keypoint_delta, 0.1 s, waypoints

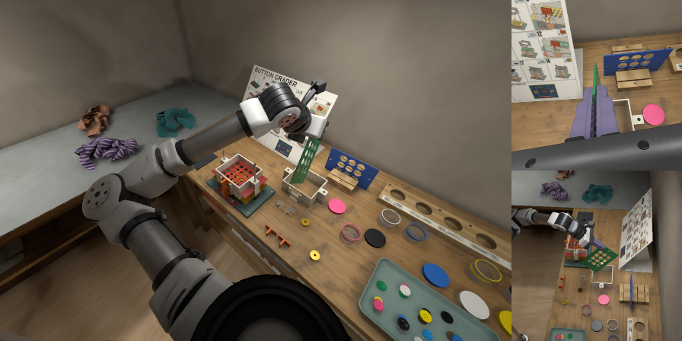R 163 336 461, 53 66 54, 77 -11 -62, 3. Base. Head 10 47. Camera 593, 0 73 68, 100 0 0

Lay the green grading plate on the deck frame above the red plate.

R429514485519472512513462524 B500500500 E501500
